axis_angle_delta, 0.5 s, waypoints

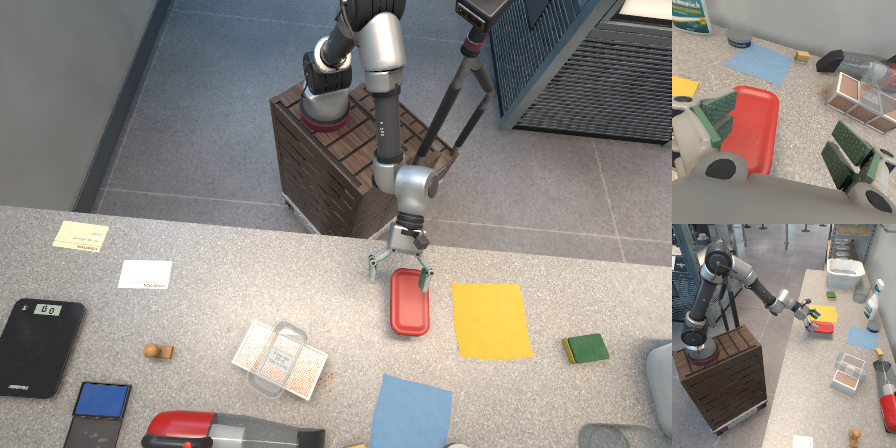R 563 536 126, 64 54 -54, 65 -76 1, 112. Camera 855 558 971, -31 -26 -92, -75 65 7

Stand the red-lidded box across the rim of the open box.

position: -5.5 1.3 -1.2; rotation: 0.05 0.11 0.99 3.9
